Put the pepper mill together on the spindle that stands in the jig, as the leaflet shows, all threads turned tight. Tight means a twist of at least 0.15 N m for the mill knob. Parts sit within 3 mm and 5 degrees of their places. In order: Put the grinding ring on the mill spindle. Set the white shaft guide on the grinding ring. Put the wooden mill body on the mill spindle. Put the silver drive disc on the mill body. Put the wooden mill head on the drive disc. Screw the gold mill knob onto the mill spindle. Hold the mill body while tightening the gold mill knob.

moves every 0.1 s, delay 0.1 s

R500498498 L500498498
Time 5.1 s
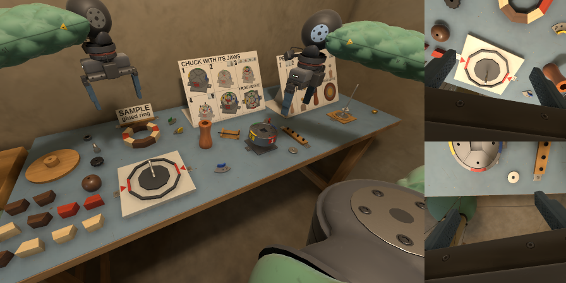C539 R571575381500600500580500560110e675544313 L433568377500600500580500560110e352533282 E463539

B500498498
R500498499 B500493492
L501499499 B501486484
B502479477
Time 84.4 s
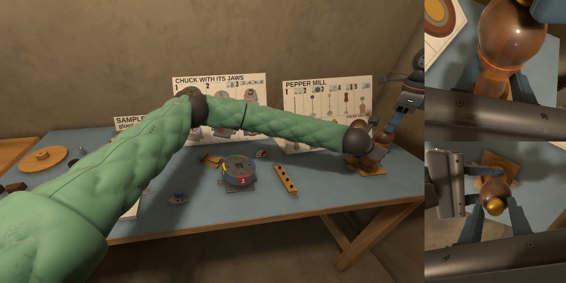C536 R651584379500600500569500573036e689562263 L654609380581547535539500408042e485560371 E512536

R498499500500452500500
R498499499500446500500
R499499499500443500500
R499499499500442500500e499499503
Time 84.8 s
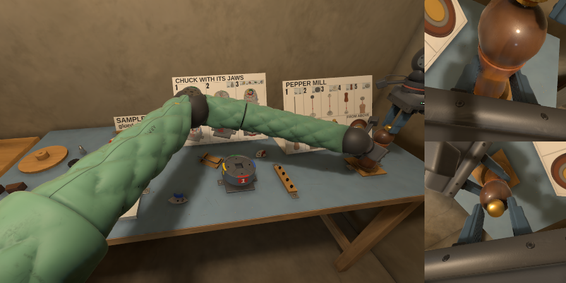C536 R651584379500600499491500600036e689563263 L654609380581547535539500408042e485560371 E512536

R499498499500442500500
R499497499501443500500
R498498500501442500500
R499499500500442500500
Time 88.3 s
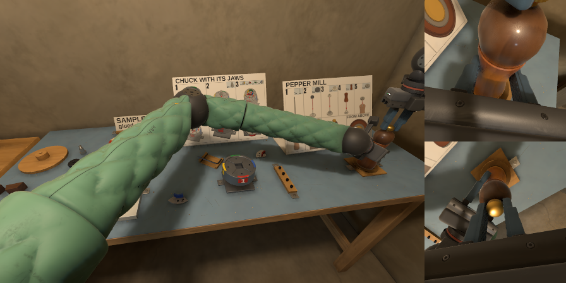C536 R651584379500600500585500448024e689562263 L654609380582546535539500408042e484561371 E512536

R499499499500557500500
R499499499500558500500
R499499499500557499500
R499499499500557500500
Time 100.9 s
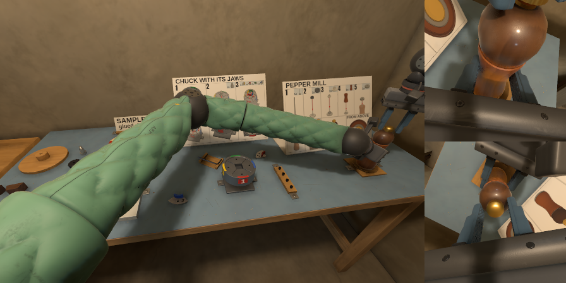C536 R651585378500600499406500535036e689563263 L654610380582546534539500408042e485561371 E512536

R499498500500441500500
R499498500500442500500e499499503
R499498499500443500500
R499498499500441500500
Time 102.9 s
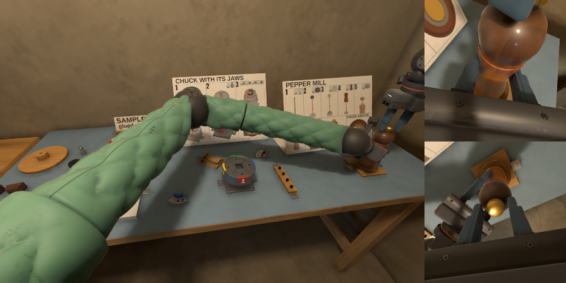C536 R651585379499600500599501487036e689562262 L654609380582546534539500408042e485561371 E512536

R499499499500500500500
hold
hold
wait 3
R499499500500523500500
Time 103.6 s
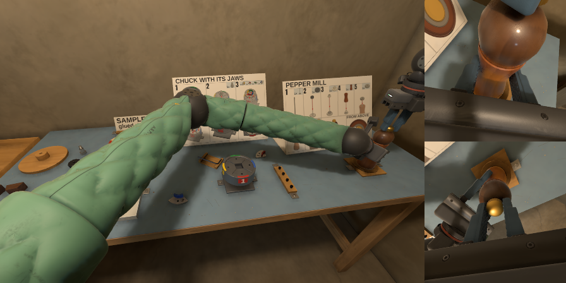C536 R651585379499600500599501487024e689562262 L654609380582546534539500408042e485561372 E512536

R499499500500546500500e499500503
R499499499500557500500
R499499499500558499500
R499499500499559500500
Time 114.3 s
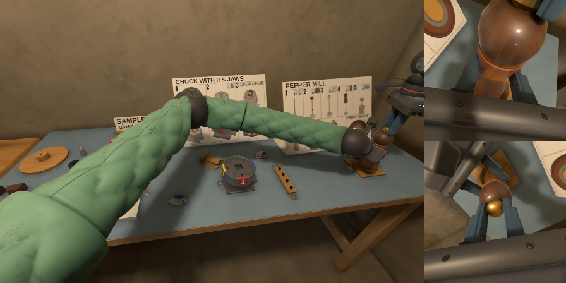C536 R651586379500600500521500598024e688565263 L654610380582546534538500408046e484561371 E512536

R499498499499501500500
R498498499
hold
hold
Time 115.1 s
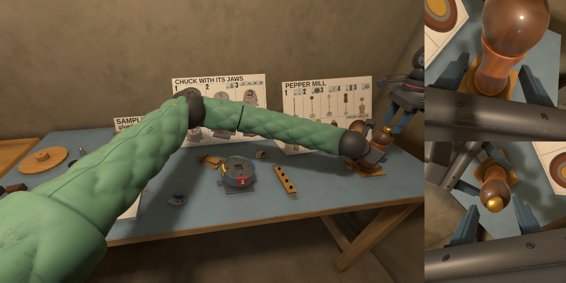C536 R651580378500600499522501597051e688562264 L649611377581547535539500408074e480562372 E512536

R498461499 L472493488
R499464499 L472492487
R499476499e500464499 L471489486e492501503
L467484485e476493505
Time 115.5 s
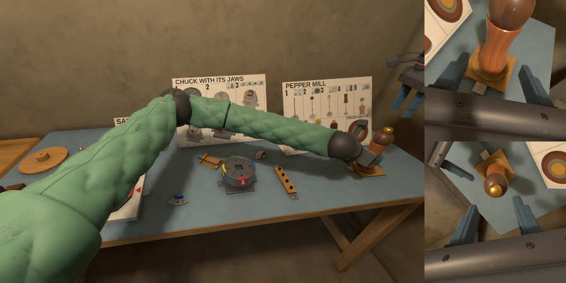C536 R651567378500600499522501598051e687555266 L636607372581547535539500408074e470561375 E512536

R500493498 L466482485
L472484488
L483491492
L492495496
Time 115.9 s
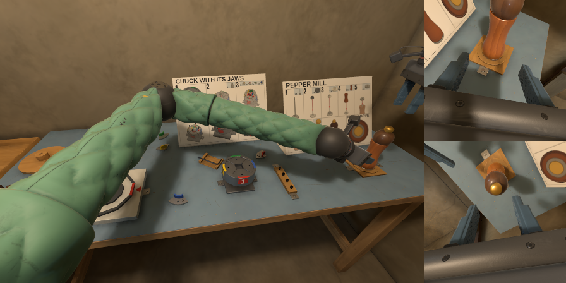C536 R651565378500600499522501597051e688549264 L627601368581547535539500408074e460557377 E512536

hold
hold
hold
hold
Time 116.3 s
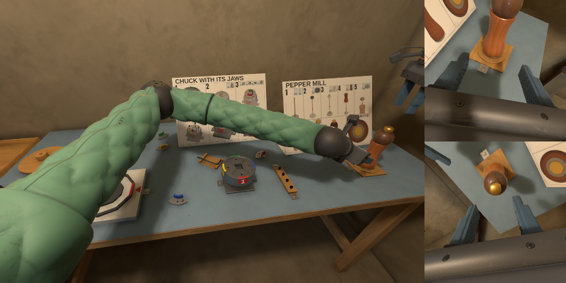C536 R651566378500600499522501597051e688549264 L626601368581547535539500408074e460556377 E512536

hold
R498498499
L499499499
hold
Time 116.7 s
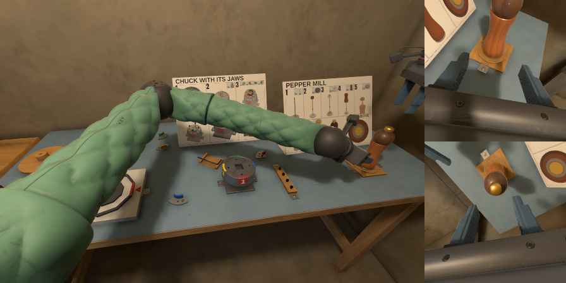C536 R651566378500600499522501597051e688549264 L626601368581547535539500408074e460556377 E512536

R498498499
hold
hold
hold
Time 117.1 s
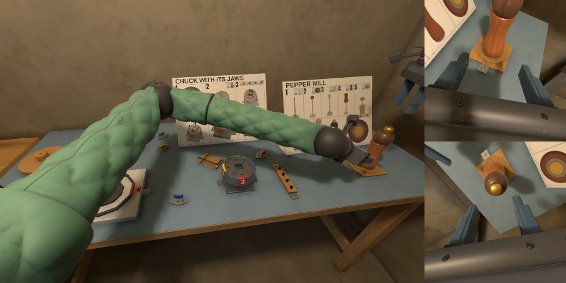C536 R651566378500600499522501597051e688549264 L626601368581547535539500408074e460556377 E512536

done
